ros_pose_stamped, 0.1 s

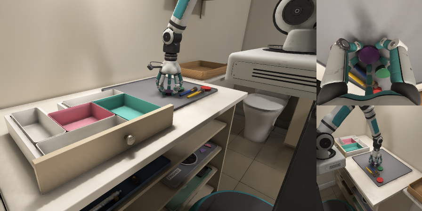R 514 -6 823, 0 0 -100, 1 -100 0, 60, tips 0 -38 147, 37 -12 147, 22 31 147, -23 31 147, -37 -12 147. Base. Camera -16 703 1103, 59 -71 -38, -76 -65 4
pose: {position: {x: 0.5138, y: -0.0063, z: 0.8235}, orientation: {x: 1.000, y: 0.003, z: 0.001, w: 0.000}}
gripper: {position: 0.0601}
thumb: {thumb_x: 0.0000, thumb_y: -0.0375, thumb_z: 0.1470}
index: {index_x: 0.0370, index_y: -0.0121, index_z: 0.1467}
middle: {middle_x: 0.0225, middle_y: 0.0307, middle_z: 0.1469}
ring: {ring_x: -0.0226, ring_y: 0.0313, ring_z: 0.1468}
little: {little_x: -0.0371, little_y: -0.0121, little_z: 0.1468}
base: {forward: 0.0000, left: 0.0000, turn_left: 0.000}

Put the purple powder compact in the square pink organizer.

pose: {position: {x: 0.5139, y: -0.0069, z: 0.8187}, orientation: {x: 1.000, y: 0.003, z: 0.001, w: 0.001}}
gripper: {position: 0.0398}
thumb: {thumb_x: 0.0000, thumb_y: -0.0315, thumb_z: 0.1470}
index: {index_x: 0.0320, index_y: -0.0101, index_z: 0.1467}
middle: {middle_x: 0.0195, middle_y: 0.0257, middle_z: 0.1469}
ring: {ring_x: -0.0196, ring_y: 0.0263, ring_z: 0.1468}
little: {little_x: -0.0321, little_y: -0.0101, little_z: 0.1469}
base: {forward: -0.0001, left: 0.0000, turn_left: 0.000}
